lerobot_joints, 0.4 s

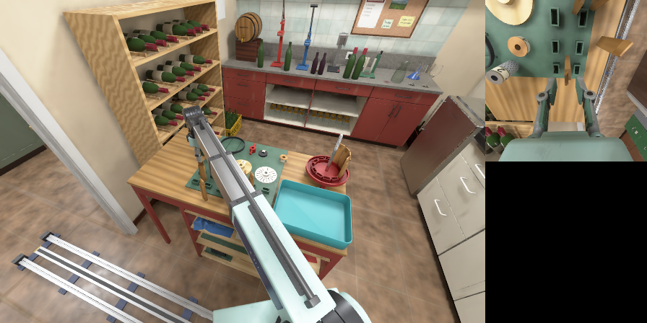R joints -19 97 153 155 0 -97 134, 771 249 189, 0 -1 -100, -91 42 -1, 34. Torso joints 623. Base. Camera 36 158 828, 72 -11 -69, -15 -99 0
{"j1.pos": -19.2, "j2.pos": 96.9, "j3.pos": 153.0, "j4.pos": 155.5, "j5.pos": -0.5, "j6.pos": -96.8, "j7.pos": 133.7, "grip.pos": 35, "t1.pos": 623.4, "forward.pos": 0.0, "left.pos": 0.0, "turn_left.pos": 0.0}

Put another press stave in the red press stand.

{"j1.pos": -19.8, "j2.pos": 96.2, "j3.pos": 154.0, "j4.pos": 156.4, "j5.pos": 0.0, "j6.pos": -96.2, "j7.pos": 134.0, "grip.pos": 35, "t1.pos": 623.4, "forward.pos": 0.1, "left.pos": 0.2, "turn_left.pos": 0.0}
